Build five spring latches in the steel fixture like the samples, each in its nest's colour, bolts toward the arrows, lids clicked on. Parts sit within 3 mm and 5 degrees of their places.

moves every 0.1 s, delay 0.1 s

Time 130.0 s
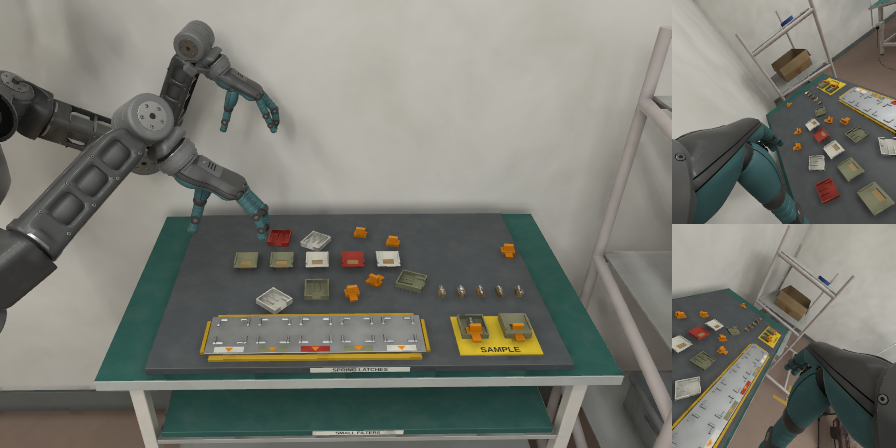C533 R457634447500600500600500501096t515488623i521606624m504606625r487607622e386619376 L451637559501600500400501499096t515512623i521394624m504394625r487393622e379662579

hold
R500498500 L500498500
R500494500e500494500 L500494500e500494500
R500488500e500487500 L500488500e499488500
R500482500e500481500 L500482500e499482500
R500478500e500479500 L500478500e501478500
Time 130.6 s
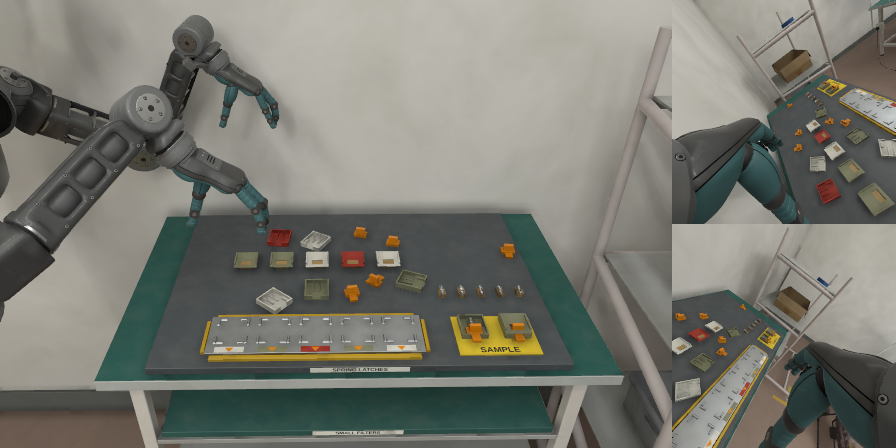C533 R457629447500600499600500501096t515488623i521606624m504606625r487607622e386615376 L451632559501600501400501499096t515512623i521394624m504394625r487393622e379657579

R500473500e501476501 L500473500e503475500
R500475500e501477501 L500475500e502476500
R500478500e500479500 L500478500e501478500
R500480500e500480500 L500480500e500480500
R500480500e500480500 L500480500e500480500
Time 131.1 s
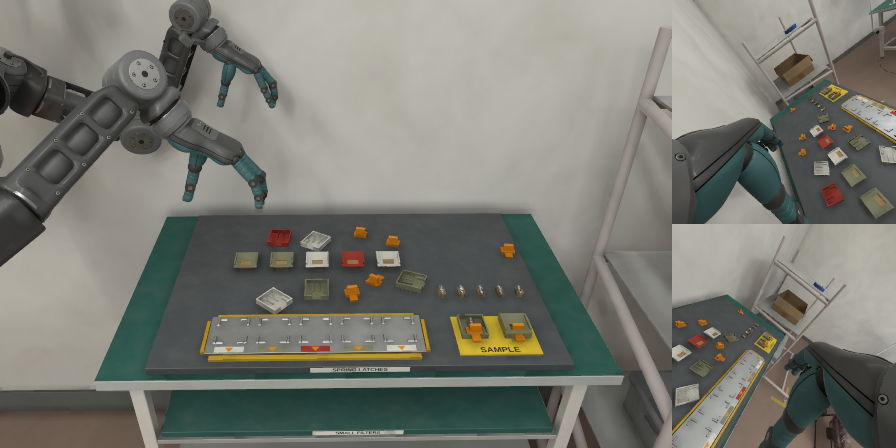C533 R457617447500600499600500501096t515488623i521606624m504606625r487607622e386603376 L451619559501600500400501499096t515512623i521394624m504394625r487393622e380645579

R501479500e500480500 L500479500e500480500
R500480500e500480500 L500481500e499480500
R500480500e500479500 L500480500e499479500
R500478500e500478500 L500478500e500478500
R500478500e500478500 L500478500e501478500
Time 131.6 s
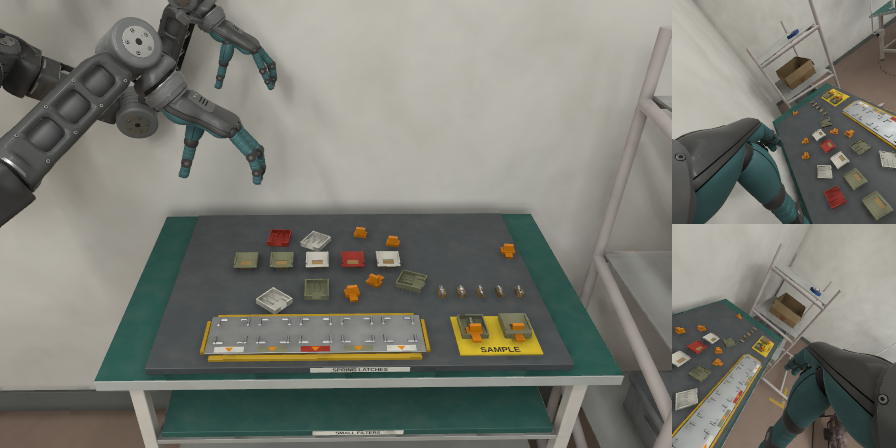C533 R457606447500600499600500501096t515488623i521606624m504606625r487607622e386592376 L451608559501600501400501499096t515512623i521394624m504394625r487393622e380634579

R500479500e500479500 L500479500e500480500
R500480500e500480500 L500480500e500480500
R500480500e500480500 L500480500e500480500
R500481500e500480500 L500481500e499480500
R500481500e500480499 L500481500e498480500
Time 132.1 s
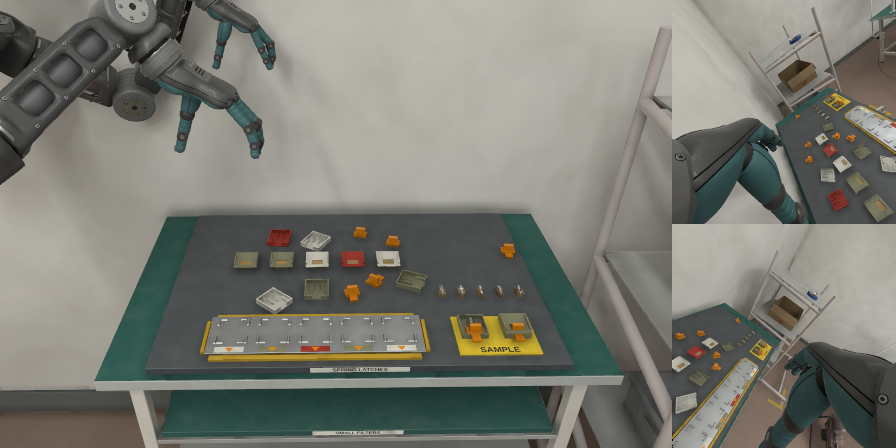C533 R457595447500600499600500501096t515488623i521606624m504606625r487607622e386581376 L451597559501600501400501499096t515512623i521394624m504394625r487393622e380623579

R500484500e499480499 L500484500e497482500
R500489500e499486499 L500489500e497487500
Re500493500 L500495500
hold
hold
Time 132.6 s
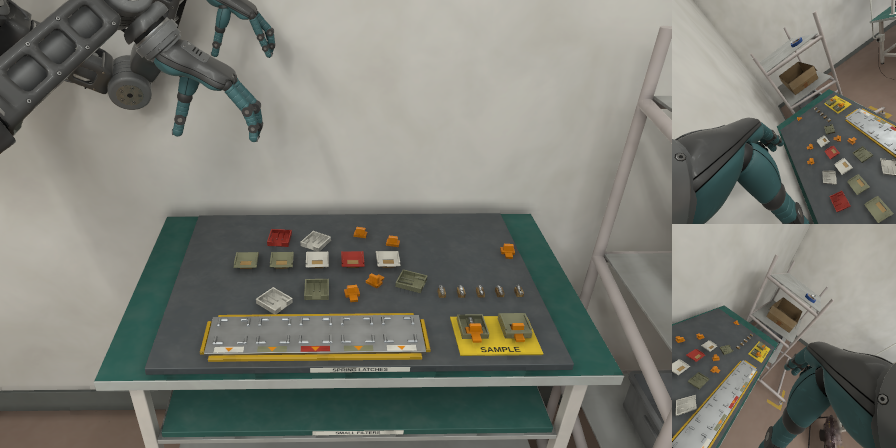C533 R457590447500600499600500501096t515488623i521606624m504606625r487607622e386575376 L451592559501600501400501499096t515512623i521394624m504394625r487393622e379618579

hold
R500499500
hold
Le497493514
Le493487528
Le491482534
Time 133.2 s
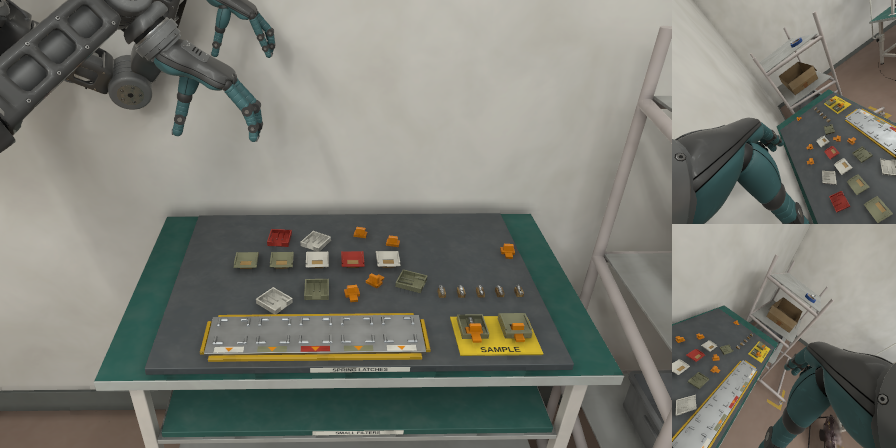C533 R458590447500600499600500501096t515488623i521606624m504606625r487607622e386575376 L452592559501600501400501499096t515512623i521394624m504394625r487393622e378615584

L500500501
hold
hold
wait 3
B500500494
B500500480
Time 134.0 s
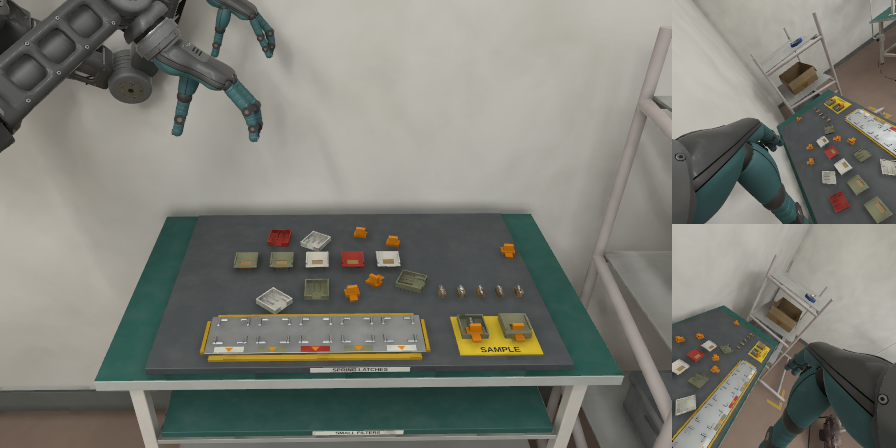C533 R457590447500600499600500501096t515488623i521606624m504606625r487607622e386575375 L452592559501600500400501499096t515512623i521394624m504394625r487393622e378615584

B500500461
B500500447
B500500442
R500500501 B500500446
B500500457
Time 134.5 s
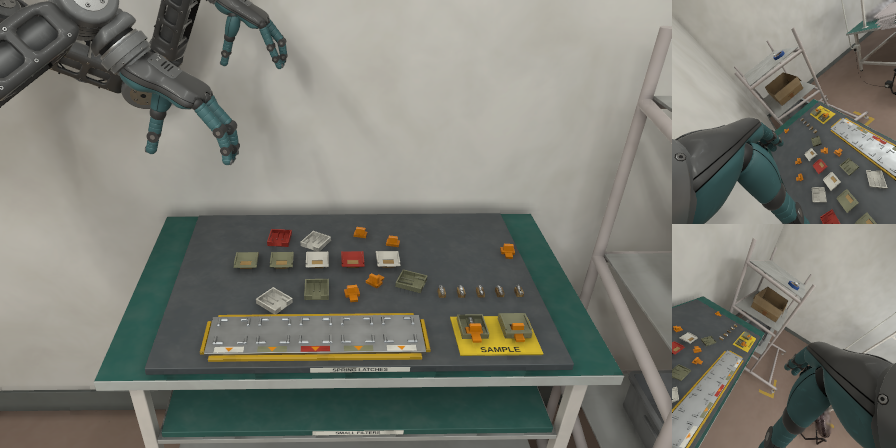C533 R449590423500600499599500485096t515488623i521606624m504606625r487607622e365575364 L462592535501600500401501515096t515512623i521394624m504394625r487393622e395615570

B500500475
hold
hold
hold
hold
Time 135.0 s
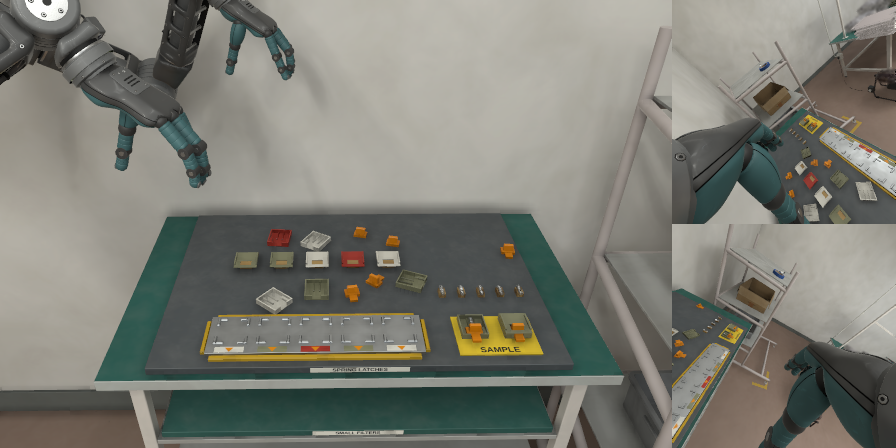C533 R445590415500600500598500479096t515488623i521606624m504606625r487607622e360575362 L464592525501600500402501521096t515512623i521394624m504394625r487393622e398615566

hold
L502501484495504497500e499500503
L503503468491509495500e496506500
L497513458488513497500e492515492
L488524455486516501500
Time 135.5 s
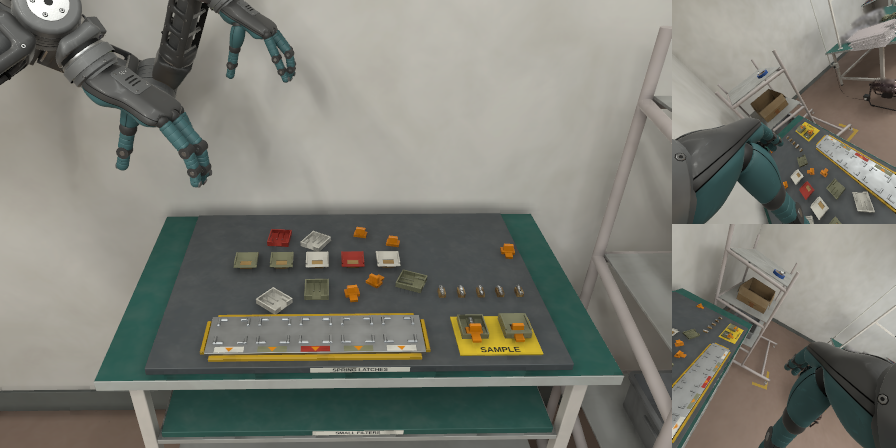C533 R445590415500600499598500479096t515488623i521606624m504606625r487607622e360575362 L465593517505600492405507529096t515512623i521394624m504394625r487393622e397618565

L474536454485518506500
L462544454484520510500
L447549455481521515500
L434549458479522519500
L422545465478522523500
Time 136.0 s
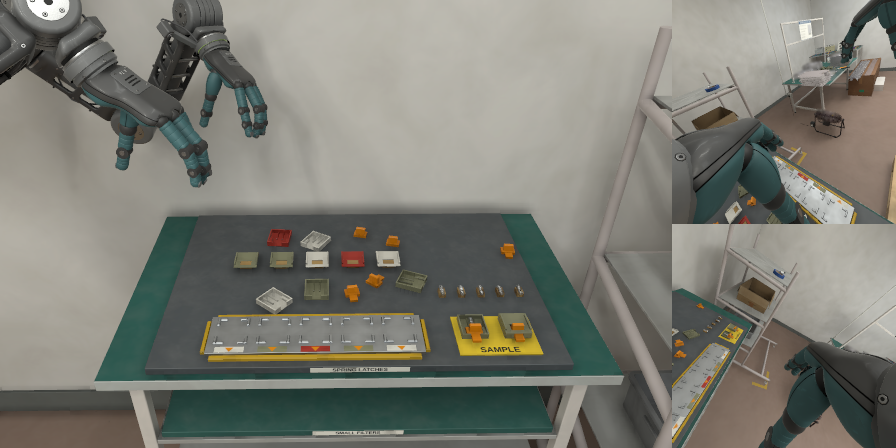C533 R445590415500600499598500479096t515488623i521606624m504606625r487607622e360575362 L445614491481591464419506559096t515512623i521394624m504394625r487393622e379638557

L413539472476521526500e438534499
L407527481474520530500e434527513
L404515490473519533500e429521514
L407501499471517534500e426513517
L412489507470515536500e422505516
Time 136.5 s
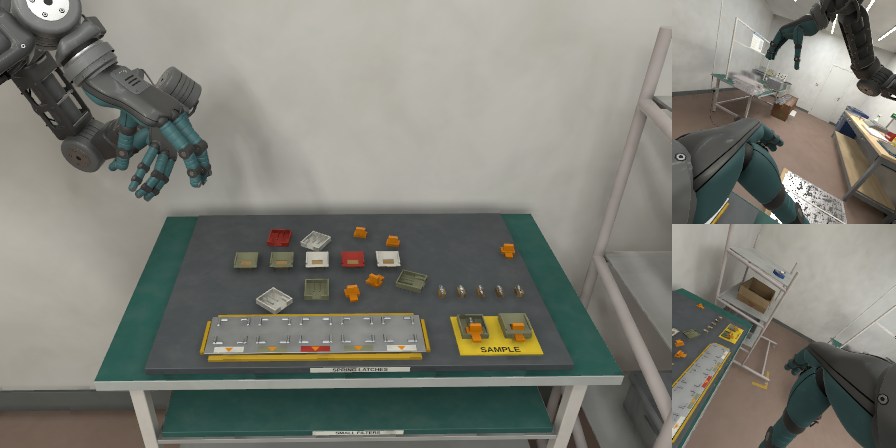C533 R445590415500600500598500479096t515488623i521606624m504606625r487607622e360575362 L396627478428545447443505582096t515512623i521394624m504394625r487393622e343652561

L423478518470512536500e424496518
L434471525471509536500e424489514
L448467530472507536500e430482517
L460466534473505535500e434476514
L472468536475502532500e441472513
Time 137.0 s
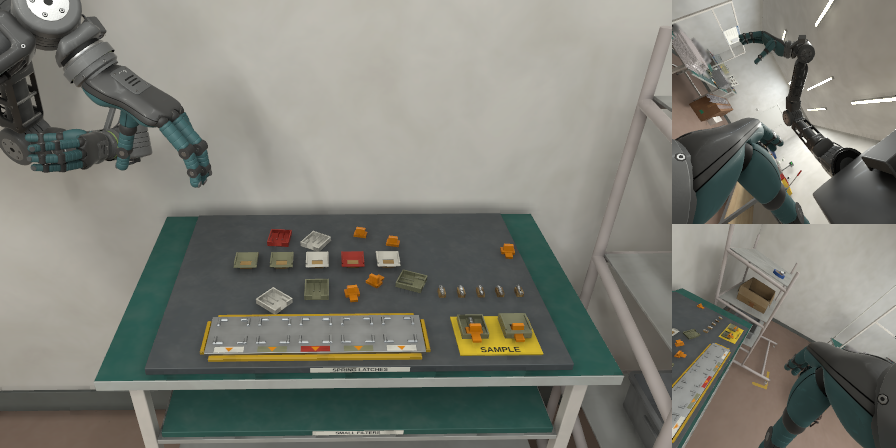C533 R445590415500600500598500479096t515488623i521606624m504606625r487607622e360575362 L360611489416465458450518585096t515512623i521394624m504394625r487393622e304645569

L481471536477500529500e448470511
L489476534480500526500
L494481531483499522500e463471505
L497486526486498518500e472474506
L498489522488498515500e480478509
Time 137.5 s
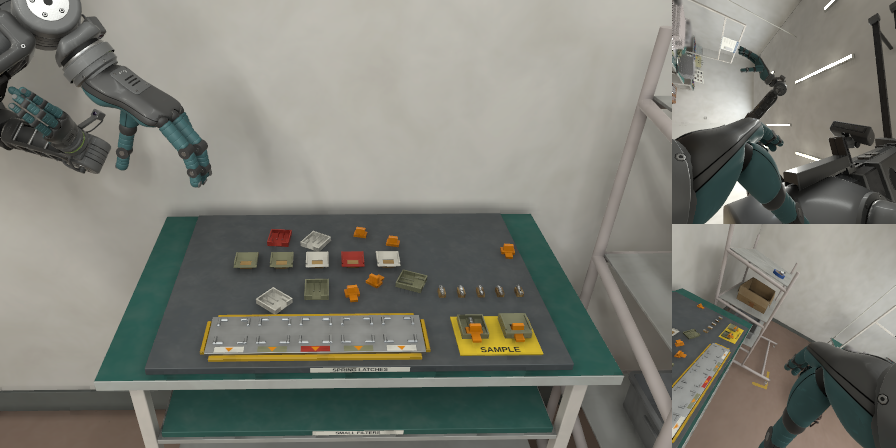C533 R445590415500600499598500479096t515488623i521606624m504606625r487607622e360575362 L353596508444419479439523576096t515512623i521394624m504394625r487393622e282629572

L499493515492499510500e487485506
L500496509495500506500e492491502
hold
L500500501499500501500
hold
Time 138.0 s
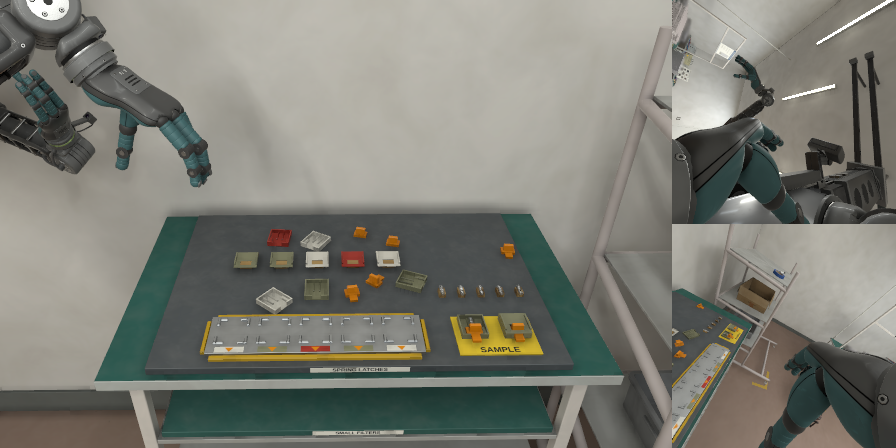C533 R445590415500600499598500479096t515488623i521606624m504606625r487607622e360575362 L353593514456411488435522572096t515512623i521394624m504394625r487393622e277625574

hold
hold
R500501503501499500500
R500503510504497501500
R500506520508493502500e500499500
R500507530512490502500e502495501
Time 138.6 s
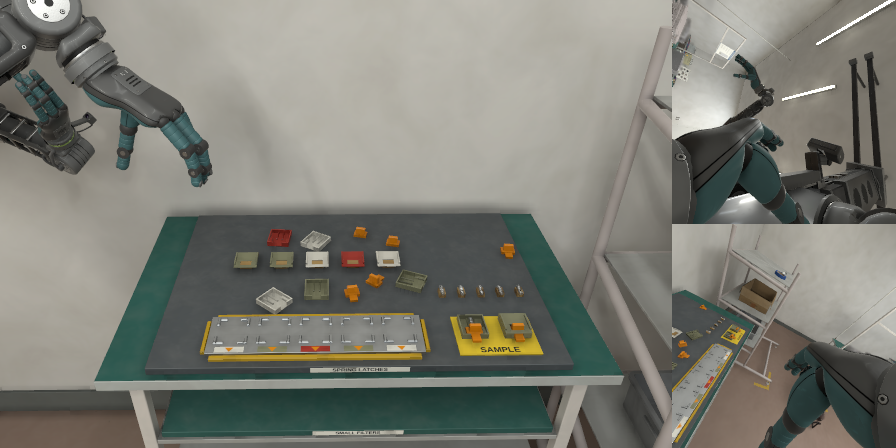C533 R445591418499600503598501482096t515488623i521606624m504606625r487607622e360575362 L353593514456411488435522572096t515512623i521394624m504394625r487393622e277624574

R499507540517489503500e502496501 Le500501501
R496506548521488504500e504498503
R494501554525487504500e503496502
R493498555529488505500e503498502
R493489555532491506500e503497502
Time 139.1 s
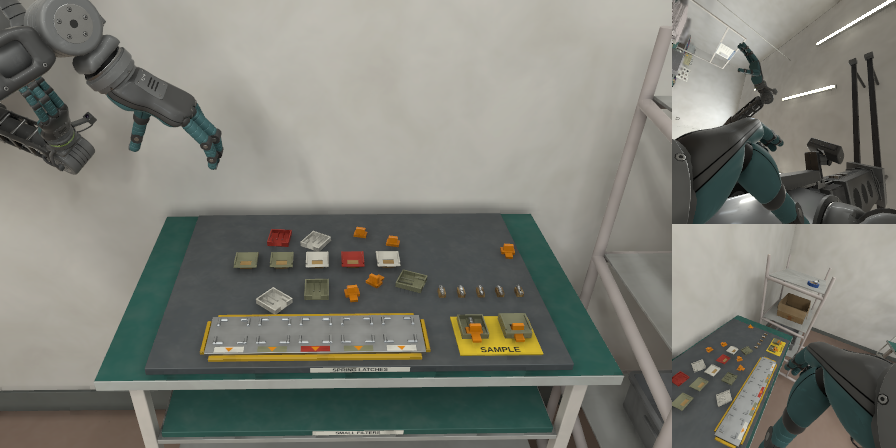C533 R443593443488592537599510506096t515488623i521606624m504606625r487607622e362573363 L353593514456411488435522572096t515512623i521394624m504394625r487393622e277625574

R494483552534494506500e503498502
R497478545535497506500e503498502
R502474537534501507500e503498502
R507472529532504507500e503497502 Le500500500
R511473520529506507500e502497502 Le500502500
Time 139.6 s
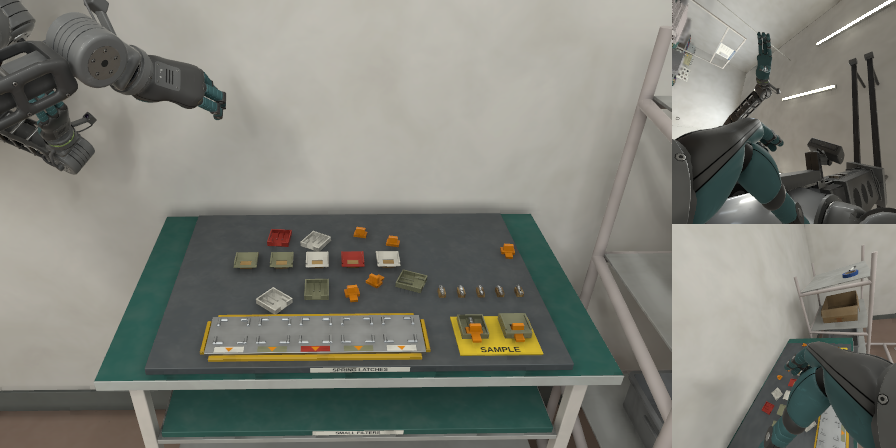C533 R441581469476553581597514520096t515488623i521606624m504606625r487607622e363571365 L353593514456411488435522572096t515512623i521394624m504394625r487393622e278624574

R513476512525508507500e502497502 Le500502499
R514479506521508507500e501498501 Le499500499
R513485503517507505500e502499502
R510490500512505503500e501499501 Le500499500
R506495500506503502500e501499501
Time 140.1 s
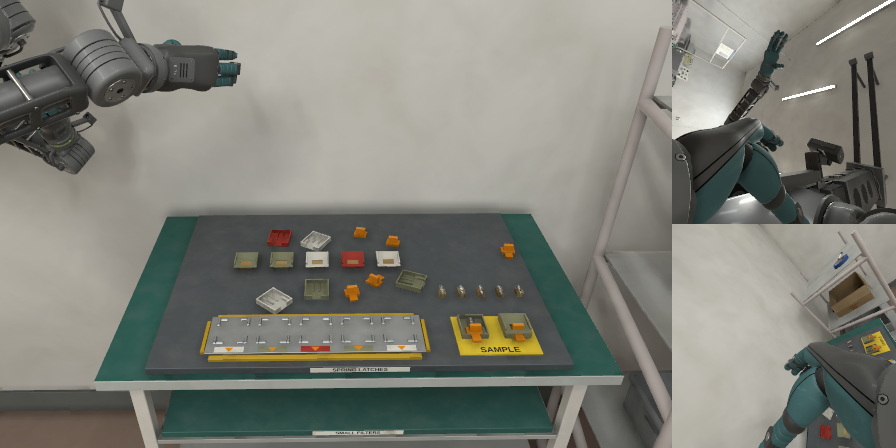C533 R448569475483515597597517514096t515488623i521606624m504606625r487607622e364570366 L353593514456411488435522572096t515512623i521394624m504394625r487393622e277624574

R503498499502502501500
hold
hold
hold
R500500501501500501500
R500500503503500502500
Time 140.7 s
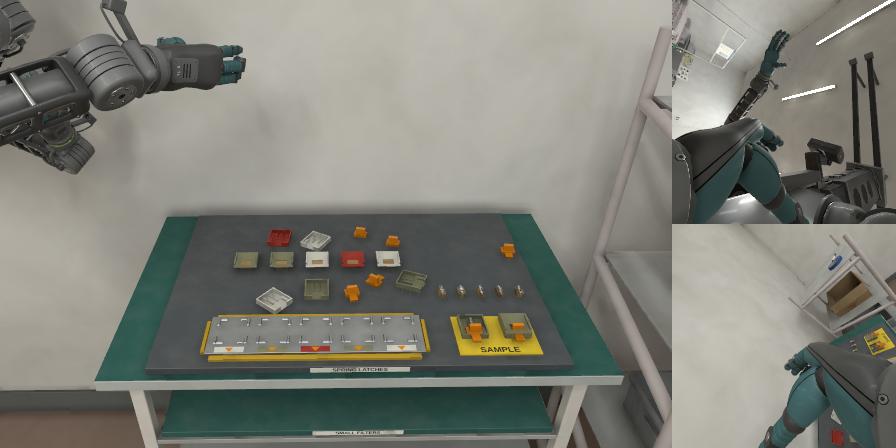C533 R449568474485511598597518513096t515488623i521606624m504606625r487607622e364570366 L353593514456411488435522572096t515512623i521394624m504394625r487393622e277625574

R500499507508501505500
R501499511513502509500
R502499514519503514500
R505499515524505518500
R507502515528506523500
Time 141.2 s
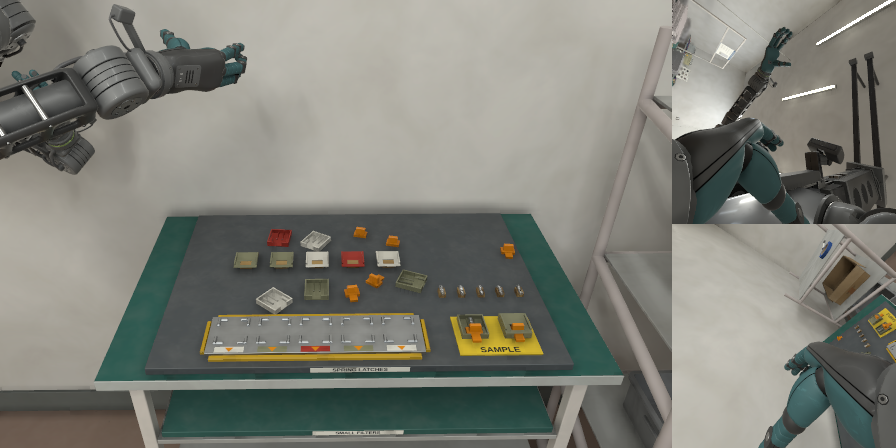C533 R450566480489487598594531515096t515488623i521606624m504606625r487607622e367578368 L353593514456411488435522572096t515512623i521394624m504394625r487393622e277625574

R510506513532508528500
R514514510535510534500
R517524506537511539500e504536516
R518538503538513544500e501543518
R517554501537515549500e498545520
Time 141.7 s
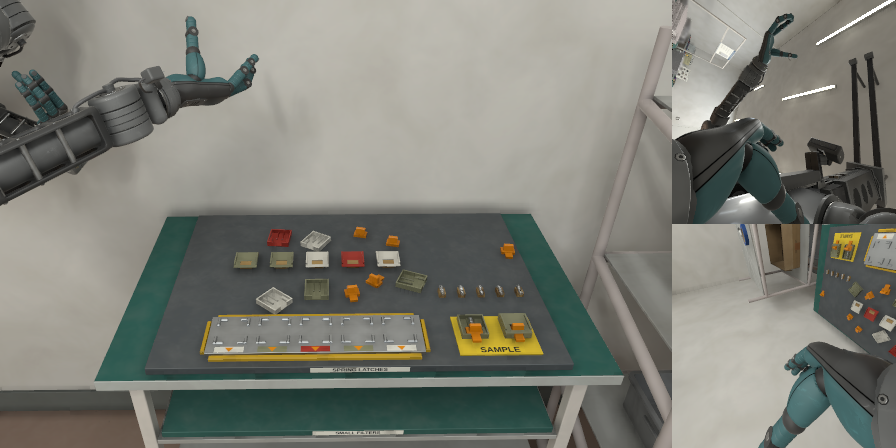C533 R458572484529437572566567532096t515488623i521606624m504606625r487607622e369596376 L353593514456411488435522572096t515512623i521394624m504394625r487393622e277625574

R512567499536516552500e494545521
R505579497535518555500e491543521
R496588494532519558500e488541521
R485592493528520559500e486538520
R473591493524520559500e484534519
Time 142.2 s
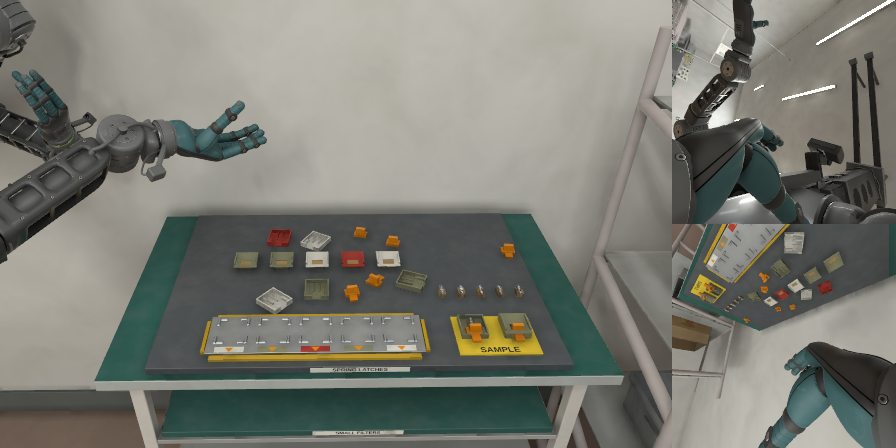C533 R464613480596477516506573568096t515488623i521606624m504606625r487607622e363618387 L353593514456411488435522572096t515512623i521394624m504394625r487393622e277625574

R461585494521519557500e483530517
R451575495517517555500e483527515
R444564498514515553500e484524514
R440551500511513550500e484521514
R440537501509510545500e484518513
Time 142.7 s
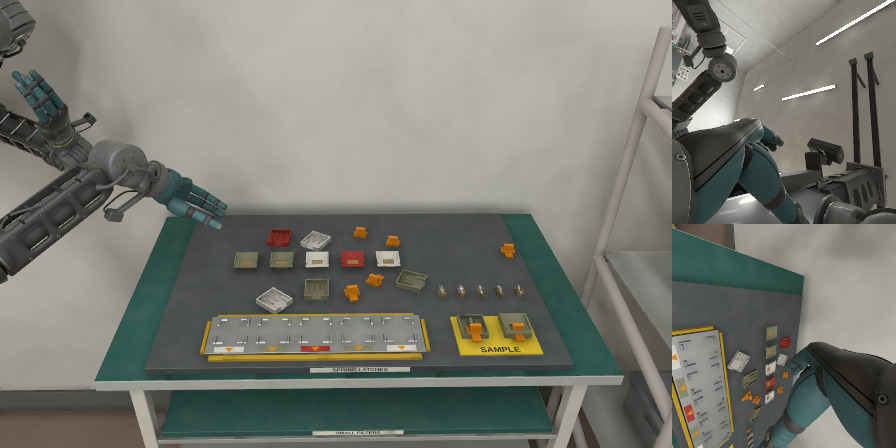C533 R439657477572569494475533591096t515488623i521606624m504606625r487607622e354632395 L353593514456411488435522572096t515512623i521394624m504394625r487393622e277625574

R443526502507507540500e486515511
R449517502506505535500e488512509
R456509501504503530500e490510508
R465504500503501523500e491508507
R475502500502500517500e493506505
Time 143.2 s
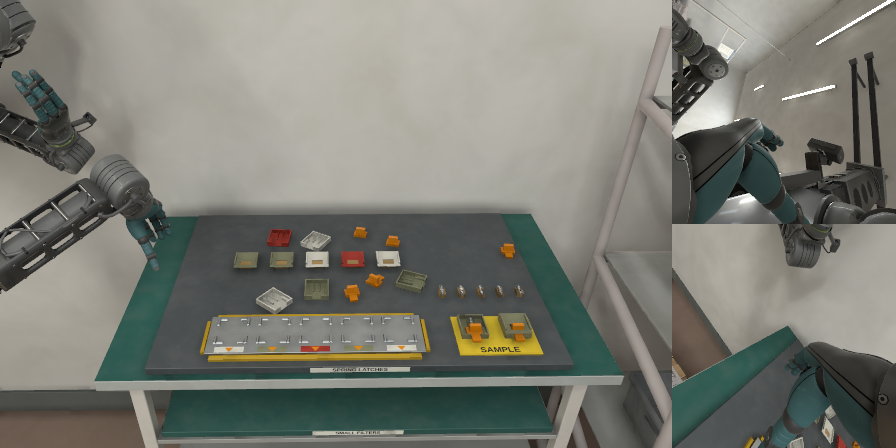C533 R409669477514599498472505596096t515488623i521606624m504606625r487607622e347639399 L353593514456411488435522572096t515512623i521394624m504394625r487393622e277625574

R484501500501500511500e496504504
R493500500500500505500
R498500500500500502500
hold
hold
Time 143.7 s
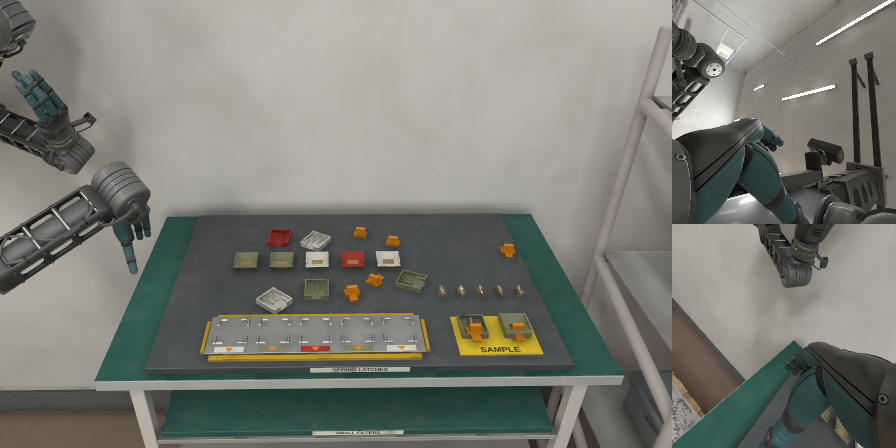C533 R402669477500600500472500596096t515488623i521606624m504606625r487607622e346640400 L353593514456411488435522572096t515512623i521394624m504394625r487393622e277625574

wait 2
Ri501500500r500492501
Ri502500500m501500500r500462496
Rm502500500r502437471
Ri502500500r502445450
Rr503470453
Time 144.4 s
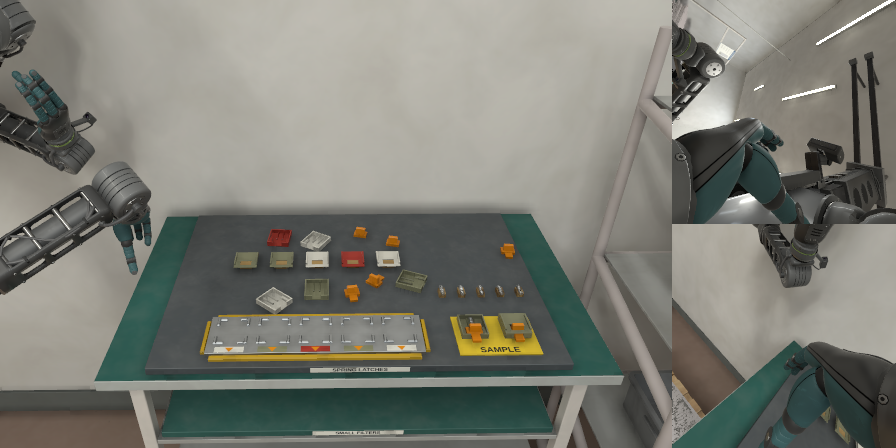C533 R403669477500600500472500596096t515488623i523606624m506606625r489546596e346640400 L353593514456411488435522572096t515512623i521394624m504394625r487393622e277625574

Rr501494471
hold
Rr500501495
B502500503
B508502511
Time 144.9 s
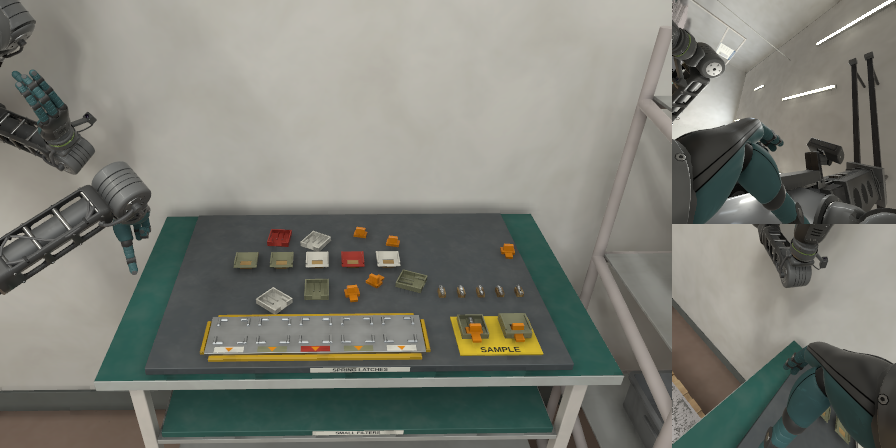C533 R403669478500600500472500596096t515488623i524605624m506606625r490540567e347640400 L353593514456411488434522572096t515512623i521394624m504394625r487393622e277625573

B518505523
R502499501 B528506535
B537507546
B545508556
B553507565
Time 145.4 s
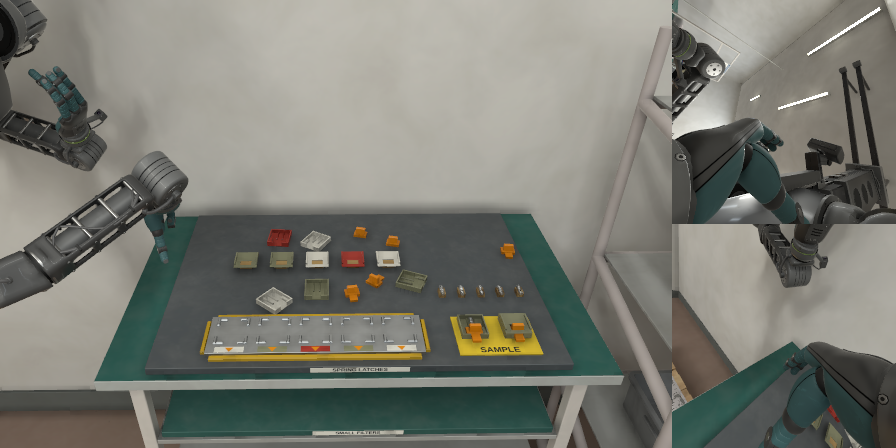C533 R419669491500600500459500591096t515488623i524605624m506606625r490541566e374640407 L365593520459411482425522562096t515512623i521394624m504394625r487393622e281625569

B559505572
B563503576
B566499579
B567495580
B565492579
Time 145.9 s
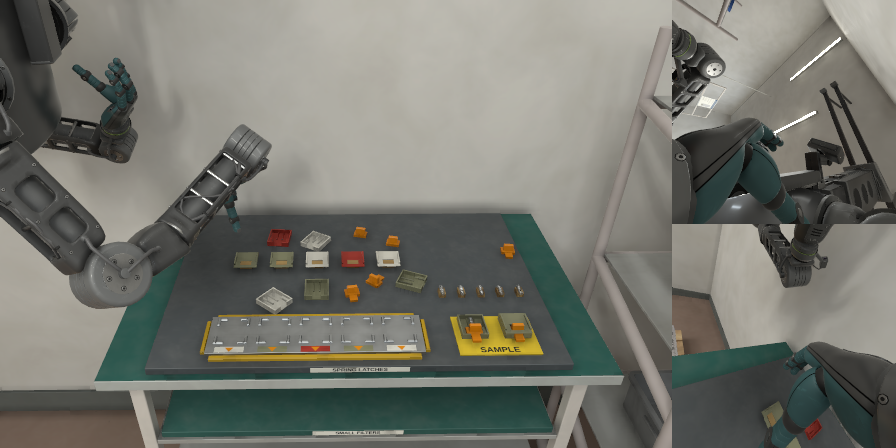C533 R448669517500600499435500576096t515488623i524605624m506606625r490541566e428640424 L388593530465411471411522539096t515512623i521394624m504394625r487393622e294625554

B561488575
B556486570
B550485563
B541484555
B532486545
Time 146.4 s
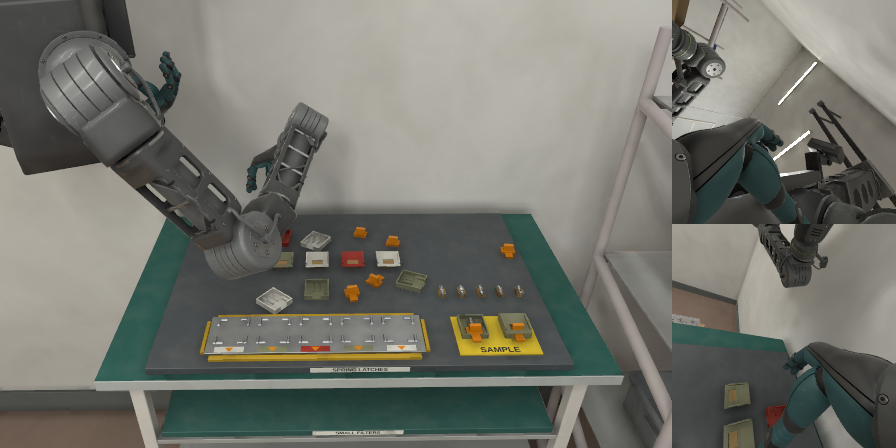C533 R468669539500600500418500558096t515488623i524605624m506606625r490541566e471640443 L406593537473411463404522516096t515512623i521394624m504394625r487393622e309625536

B524489534
B515492522
B507497509
hold
hold
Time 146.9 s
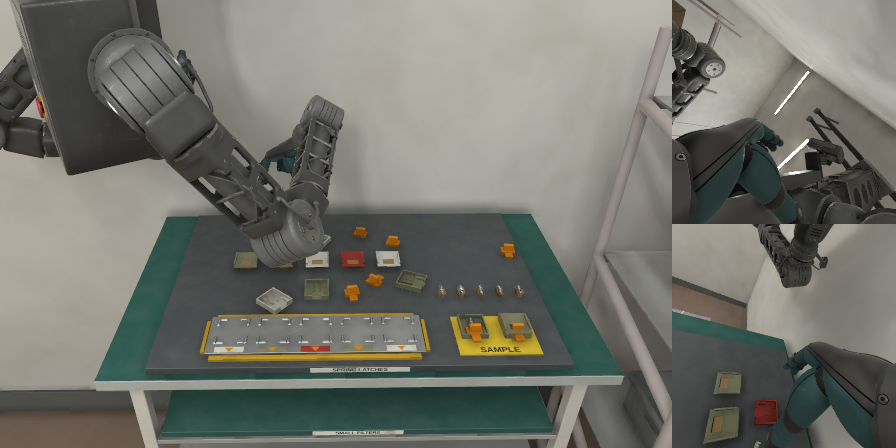C533 R471669544500600500414500552096t515488623i524605624m506606625r490541566e482640449 L410593538476411461403522509096t515512623i521394624m504394625r487393622e314625531

hold
hold
hold
hold
hold
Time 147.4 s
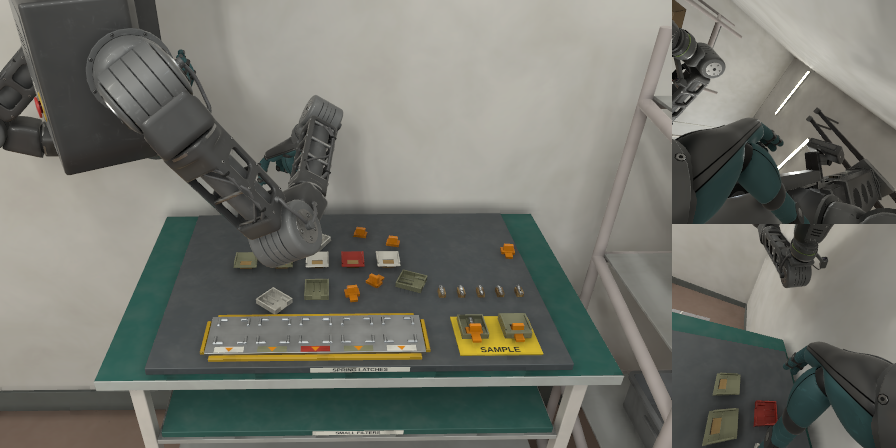C533 R471669544500600500414500552096t515488623i524605624m506606625r490541566e482640449 L410593538476411461403522509096t515512623i521394624m504394625r487393622e314625531

R504500502t500510501i500486501m500489500
R509500505t500512501i500485501m500488500
R521500512t500512501i500487500m500488500
R532501518t500510500i500496500m500490500
R538506521500499500500t500506500i500497500m500495500
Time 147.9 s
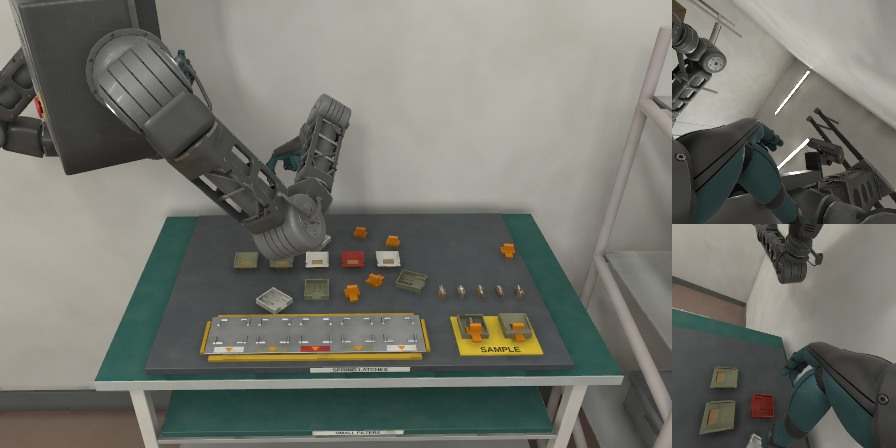C533 R480669549500600500414500552075t515501624i524590625m506593625r490541566e484637454 L410593538476411462403522509096t515512623i521394624m504394625r487393622e314625531

R535512520t500505500m500495500
R524521514t500509500i500494500m500496500r500500499
R512527507501500499500t500501500i500499500m500499500
R504531502m501500500
R500532500
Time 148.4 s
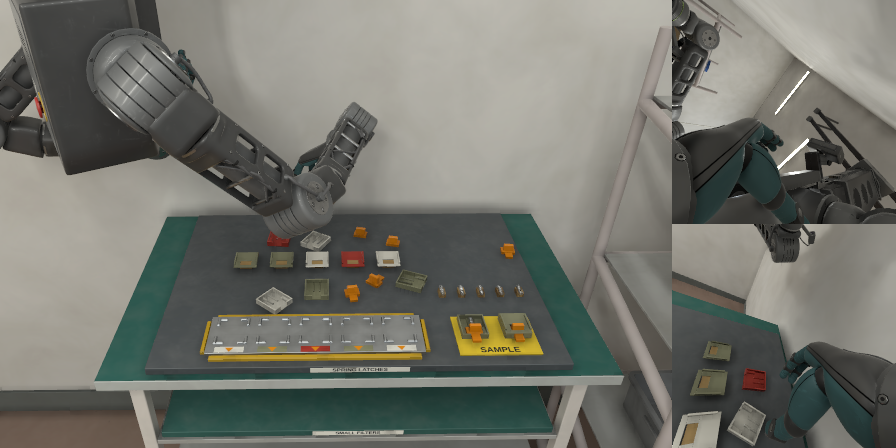C533 R491681555500600500414500551064t515508624i524587625m506588625r490541566e485634462 L410593538476411462403522509096t515512623i521394624m504394625r487393622e314625531

R499532500r500500501
R499532500
R500532500
R500531500
R500527500
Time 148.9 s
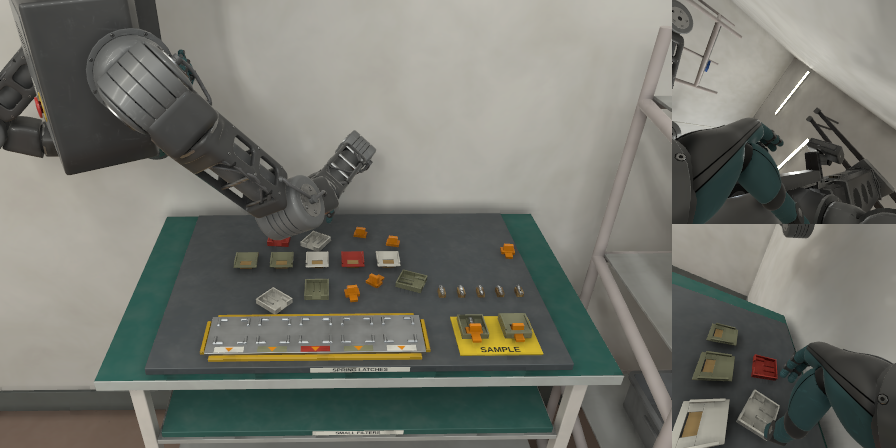C533 R491698555500600500414500551066t515506624i524587625m507588625r490541566e482636465 L410593538476411462403522509096t515512623i521394624m504394625r487393622e314625531

R499523500
R500515500500500500500
R500507500
hold
hold
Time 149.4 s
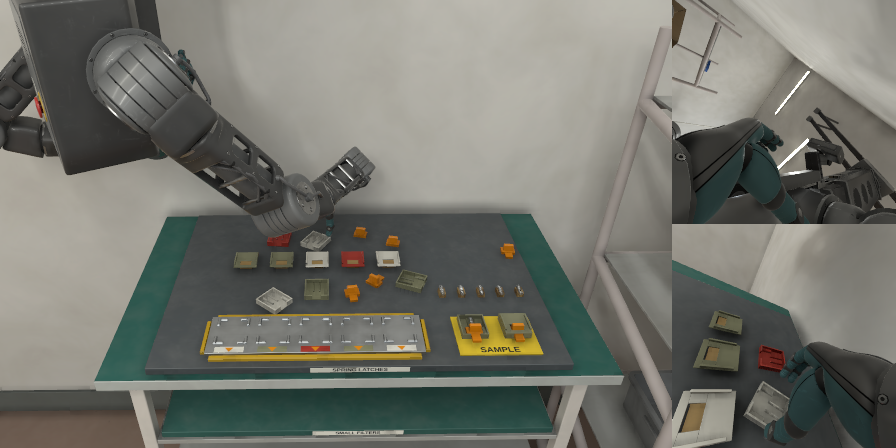C533 R491705555500600500414500551066t515506624i524587625m507588625r490541566e480636467 L410593538476411461403522509096t515512623i521394624m504394625r487393622e314625531

R500500500
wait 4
R500501500
R500504500
R500510501
R500514501
R500516500
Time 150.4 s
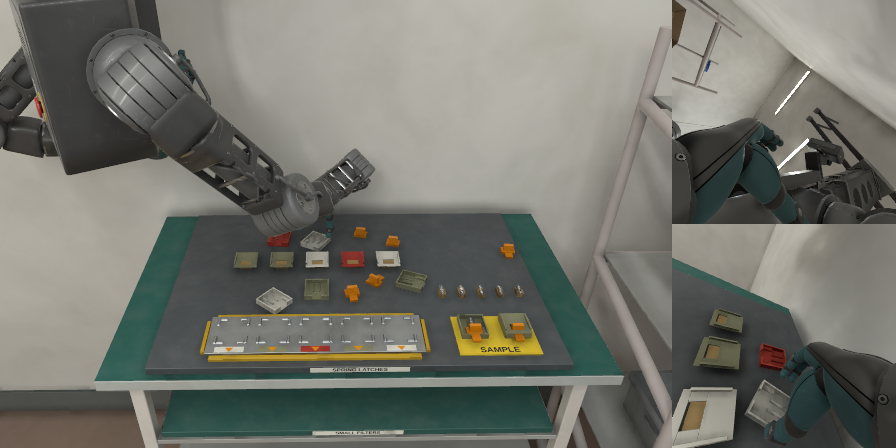C533 R491707555500600500414500551066t515506624i524587625m507588625r490541566e479636468 L410593538476411462403522509096t515512623i521394624m504394625r487393622e314625531

R500515500
R500512500
R500506500
R500502500
R500501500
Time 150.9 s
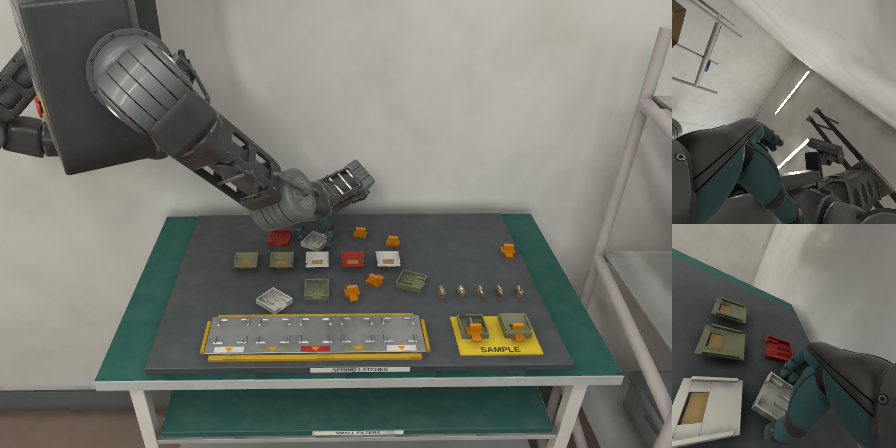C533 R491713555500600500414500551066t515506624i524587625m507588625r490541566e478635471 L410593538476411461403522509096t515512623i521394624m504394625r487393622e314625531

hold
hold
Rt500506500i500494500m500494500
Rt500512500i500488500m500488500
Rt500512500i500488500m500488500
